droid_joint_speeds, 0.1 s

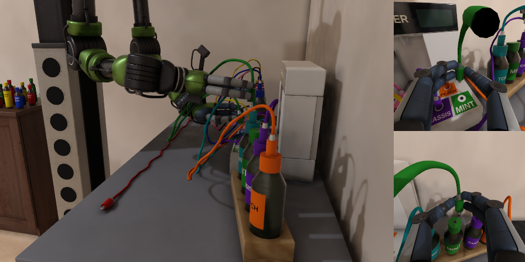R joints 44 -17 108 77 -74 -1, 506 -387 286, 98 -19 -10, -17 -96 21, 10, tips 0 -15 145, 12 11 146, -12 13 147. L joints -44 -2 68 132 -26 -56, 487 -163 175, 91 -42 4, -40 -90 -18, 11, tips 0 15 145, 12 -12 146, -12 -13 147. Torso joints 764. Base. Camera 483 -1061 396, -13 95 -29, 99 13 0

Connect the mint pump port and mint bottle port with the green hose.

[-0.10, 0.07, -0.28, 0.22, 0.21, -0.08, 1.00, 0.000, 0.000, 0.000, 0.000, 0.000, 0.000, 0.000, 0.000, 0.000, -0.05, 0.21, -0.41, 0.45, 0.05, -0.18, 1.00, 0.000, 0.000, 0.000, 0.000, 0.000, 0.000, 0.000, 0.000, 0.000, 0.000, 0.000, 0.000, 0.00]
